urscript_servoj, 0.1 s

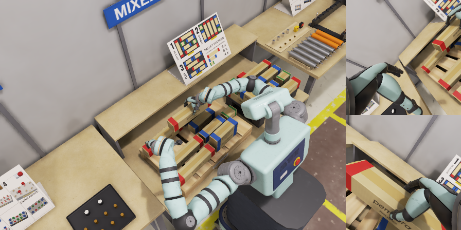R joints 89 30 -54 98 83 -111 120, 559 43 334, 2 21 -98, 100 -5 1, 51, tips 13 8 105, 19 72 106, 4 72 105. L joints 137 122 -90 122 131 -100 61, 396 400 495, 0 0 -100, -100 0 0, 81, tips 13 10 103, 18 -89 104, 3 -90 105. Torso joints 180. Base. Camera -234 722 1674, 50 -35 -80, -67 -74 -9
servoj([1.5544, 0.5193, -0.9489, 1.7024, 1.4424, -1.9390, 2.0973]) # right
rq_move(92) # right
set_thumb([0.013, 0.008, 0.105]) # right
set_index([0.019, 0.072, 0.106]) # right
set_middle([0.004, 0.072, 0.105]) # right
servoj([2.3833, 2.1266, -1.5668, 2.1294, 2.2809, -1.7539, 1.0572]) # left
rq_move(0) # left
set_thumb([0.013, 0.010, 0.103]) # left
set_index([0.018, -0.089, 0.104]) # left
set_middle([0.003, -0.090, 0.105]) # left
set_torso([0.180])
set_base([0.000, 0.000, 0.0000])

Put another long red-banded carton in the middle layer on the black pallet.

servoj([1.5699, 0.6533, -0.9327, 1.7919, 1.5685, -2.0334, 2.2144]) # right
rq_move(138) # right
set_thumb([0.017, 0.050, 0.091]) # right
set_index([0.017, 0.044, 0.100]) # right
set_middle([0.004, 0.054, 0.101]) # right
servoj([2.3837, 2.1273, -1.5660, 2.1304, 2.2810, -1.7554, 1.0581]) # left
set_base([0.000, 0.000, -0.0001])
